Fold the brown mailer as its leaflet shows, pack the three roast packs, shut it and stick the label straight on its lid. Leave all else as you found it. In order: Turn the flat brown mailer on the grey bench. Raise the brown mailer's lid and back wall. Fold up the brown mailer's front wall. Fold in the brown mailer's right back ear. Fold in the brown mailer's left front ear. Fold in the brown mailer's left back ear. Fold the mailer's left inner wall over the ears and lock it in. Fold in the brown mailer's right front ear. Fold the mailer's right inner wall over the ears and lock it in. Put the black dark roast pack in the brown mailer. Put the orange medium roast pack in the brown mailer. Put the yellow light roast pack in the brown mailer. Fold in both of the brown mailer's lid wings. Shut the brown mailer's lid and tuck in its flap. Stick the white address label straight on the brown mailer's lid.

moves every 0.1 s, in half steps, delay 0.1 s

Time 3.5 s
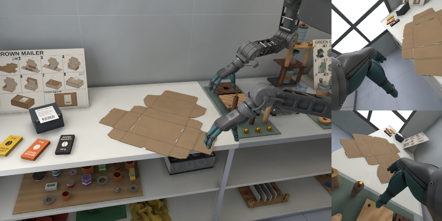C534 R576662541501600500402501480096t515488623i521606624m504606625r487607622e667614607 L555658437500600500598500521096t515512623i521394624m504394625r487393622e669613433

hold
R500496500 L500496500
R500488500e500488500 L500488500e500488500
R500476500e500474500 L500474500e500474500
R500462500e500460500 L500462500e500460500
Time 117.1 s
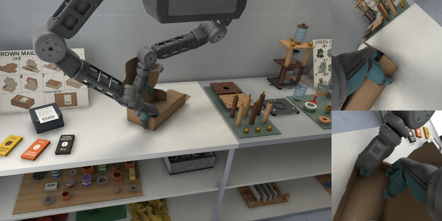C534 R479669521530590530430542443050t515515624i521579625m504580625r488580622e557593563 L485690500496599511417503444032t515477624i521430625m504431625r488430622e406581457

R502488500 L495490497t501486497i500503500m500504499
L498488498
Lt500505501i500499501m500497500r500497500
Lm500496501
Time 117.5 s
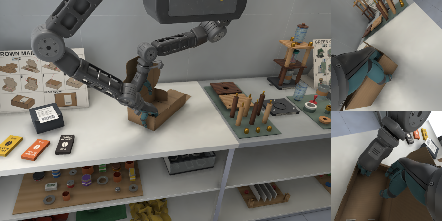C534 R479665521530591530430542443050t515515624i521579625m504580625r488580622e558593564 L484688499494599510417501444017t516466622i521434624m504435624r488434622e404580457

L502500500r500497500
Rt500501500i500499500m500499500r500499500 Lt500501501i500501500m500501500r500501500
R509492505t500511500i500488500m500488500r500488500 L500500500500492500500t500495500i500505500m500505500r500505500
R526476512t500508500i500491500m500491500r500491500 L500498500500478500500
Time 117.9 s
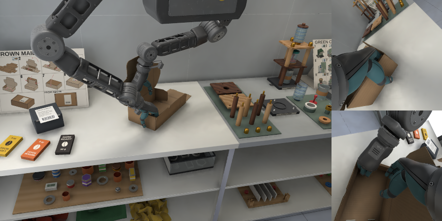C534 R479665521530590530430542443050t515515624i521579625m504580625r488580622e558593564 L484688500494599510417500444029t515475624i521431625m504431625r488431622e404580457

R539470518500508500500t501508499i500496499m500498499 L502496500500466500500t500495500i500505500m500505500r500505500
R541474517498518502500t500503500i500497500m500496500r500496500 L502496500500462500500t500496500i500505500m500505500r500505500
R538484512499528504500r500497500e551498512 L500498500500462500500i500505500m500505500r500505500
R536490508499532504500t500502500 L500498500500462500500t499496500i500505500m500505500r500505500
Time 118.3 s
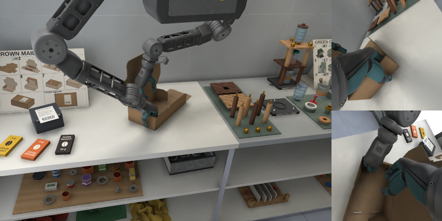C534 R486660524531591528426542447032t515524624i521570625m504572625r488570622e565592567 L484687500492599509430500429016t516469624i521438625m504438625r488437622e408580450

R536494506496534503500t501510498i500495499m500498499 L500498500500470502500t499496500i500506500m500505500r500505500
R534494507496536503500t500499500i500499500m500499500 L500498500500480502500t500496500i500506500m500505500r500505500
R534494507499536504500t500505499i500496499m500498499 L498500500500494500500t501500500i500501500m500505500r500505500
R534494507499534504500t499496501i500502500m500501500 L498500500500506500500t501492498i500504498m500502499r500506500
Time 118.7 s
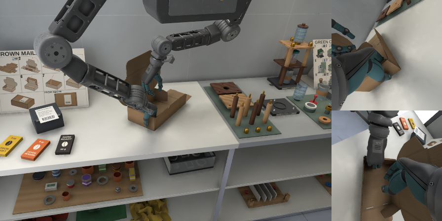C534 R493658525534592519415539465022t516530623i521566625m504567625r488568622e575593568 L484687499490599506446500416008t515466625i521443626m504443626r488444622e413581445

R536496506497534505500t500498501m500501500 L494500503500518500500t502480493i499509496m501503497r500503499
R536496506497534505500 L492500503500526500500t503470487i499515493m501506496r500504498
R532496507498530502500 L491502506500532500500t503471486i499517492r501504498
R525496506498524502500 L491502508500536500500t502472487i499519492m500507497
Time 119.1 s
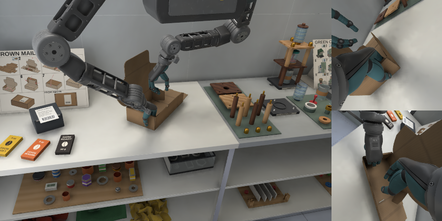C534 R500657526535593509407535486026t515527624i521567625m504567625r488568622e587593565 L483687500490599507438500421004t516463624i521444625m504445625r487447622e410580447

R515498504498516502500 L491500510500534500500
L494500511500532500500t501473488
L497500509500526500500i501520491r500502499
R500500500 L495500509500520500500
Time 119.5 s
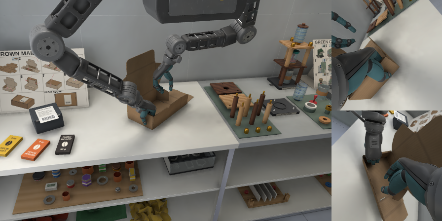C534 R504657526534594504406534498026t515526624i521568625m504567625r488568622e592593563 L482687502493599510421500438003t516462624i518443626m504446625r488449621e404579456

L496500503500512500500
Li493515493
L500502500
hold
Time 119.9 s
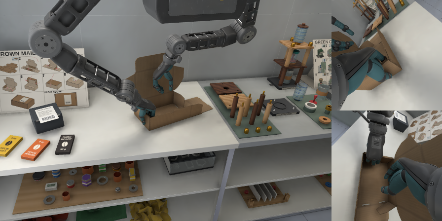C534 R504657526534594504406534498026t515526624i521568625m504567625r488568622e592593563 L481687503493599511416500446003t517465625i527447625m504446625r487446622e402578460

hold
hold
hold
L502502502t500470486i495516492m501505497r501505498
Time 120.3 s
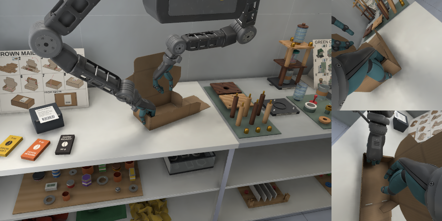C534 R504657526534594504406534497026t515526624i521568625m504567625r488568622e592593563 L482687503493599511416500446003t516465624i524446625m504446625r487447622e402578460

hold
hold
hold
R502500500500502500500 Lt504472487m500506497
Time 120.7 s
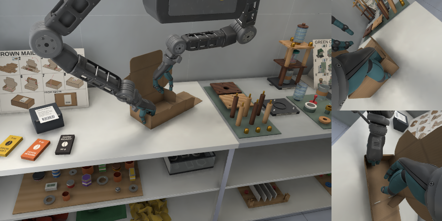C534 R504657526534594504406534497026t515526624i521568625m504567625r488568622e592593563 L482687503493599511416500446003t513463624i516444625m504445624r488448621e402578461

R508504501501512506500
R517506503502524510500
R529510505501536516500
R534512507499544520500
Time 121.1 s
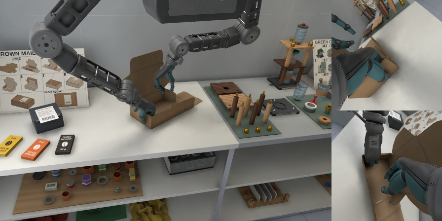C534 R506658527530595501405530508026t515526624i521568625m504567625r488568622e596593562 L482687503494599510416500446003t514463624i516444625m504445624r488448621e402578461

R538514508500548524500e575486465
R536512506502548524500 Li504519492m501506498
R536512506502546524500
R535514504502548522500
